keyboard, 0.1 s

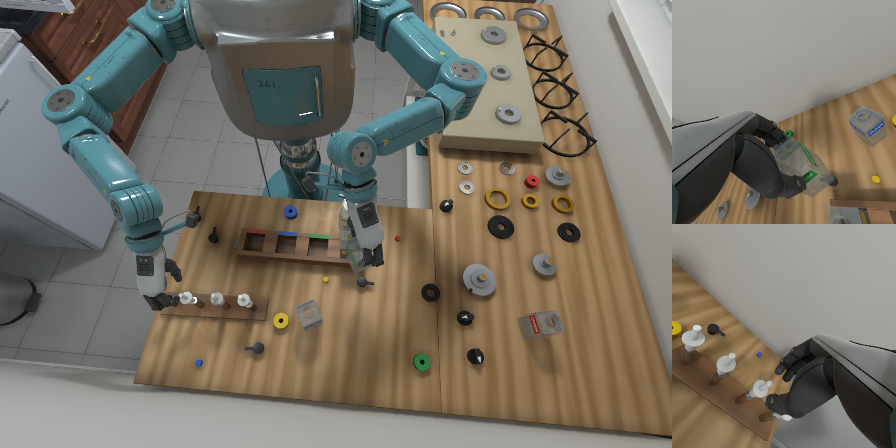R -357 727 184, 0 100 0, -9 0 -100, 30, tips 15 24 124, 24 69 125, 6 69 125. L 60 655 255, 1 100 -1, -41 1 91, 46, tips 15 -15 124, 24 -77 125, 7 -76 125. Base. Camera 893, 1 90 43, 100 -1 0

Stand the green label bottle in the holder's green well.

L> a18 r6 w14 e4 x15
